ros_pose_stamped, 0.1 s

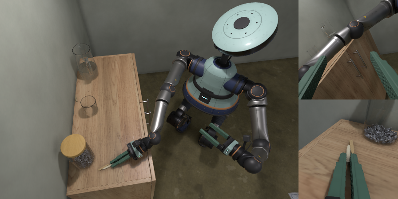R 800 -170 12, 85 -43 -30, -45 -89 0, 7. L 439 113 130, -23 -97 -7, -88 24 -40, 80. Camera 938 129 917, -49 -34 -80, -59 81 1
right_pose: {position: {x: 0.7999, y: -0.1698, z: 0.0118}, orientation: {x: 0.785, y: -0.186, z: 0.575, w: 0.137}}
right_gripper: {position: 0.0069}
left_pose: {position: {x: 0.4387, y: 0.1129, z: 0.1295}, orientation: {x: 0.326, y: -0.655, z: 0.524, w: 0.437}}
left_gripper: {position: 0.0800}

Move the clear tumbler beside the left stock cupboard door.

right_pose: {position: {x: 0.7938, y: -0.1796, z: 0.0098}, orientation: {x: 0.781, y: -0.208, z: 0.569, w: 0.151}}
right_gripper: {position: 0.0001}
left_pose: {position: {x: 0.4389, y: 0.1127, z: 0.1294}, orientation: {x: 0.326, y: -0.655, z: 0.524, w: 0.437}}
